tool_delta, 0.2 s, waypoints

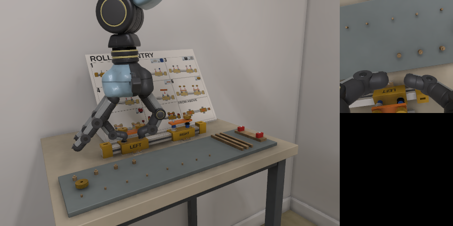R -99 203 556, 0 100 0, -96 0 -29, 23, tips 0 -24 158, 30 122 159, 0 22 160, -30 122 159. Camera 272, -1 26 97, 100 5 0

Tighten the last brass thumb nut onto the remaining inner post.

R529540500499500499501t500499500i500503497m500500500r500502498
